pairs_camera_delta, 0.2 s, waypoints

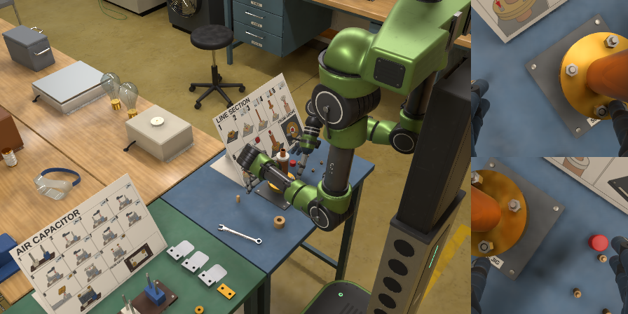R 240 28 1841, -27 72 64, 4 -66 75, 126, tips 0 -75 145, 12 74 146, -12 74 147. L 119 108 1757, 0 51 86, 99 -12 7, 126, tips 0 75 145, 12 -74 147, -12 -74 146. Base. Camera 2200, -4 -75 -66

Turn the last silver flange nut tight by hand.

R: position x=-5 y=-9 z=+12 rotation rx=+0.1 ry=+0.1 rz=+0.0 grip=-1 thumb thumb_x=+0 thumb_y=+0 thumb_z=+0 index index_x=+0 index_y=+0 index_z=+0 middle middle_x=+0 middle_y=+0 middle_z=+0 | L: position x=-10 y=+4 z=-3 rotation rx=+0.0 ry=-0.1 rz=+0.0 grip=-5 thumb thumb_x=+0 thumb_y=+1 thumb_z=+0 index index_x=+0 index_y=+1 index_z=+0 middle middle_x=+0 middle_y=+0 middle_z=+0 | base forward=+0 left=+0 turn_left=+0.0
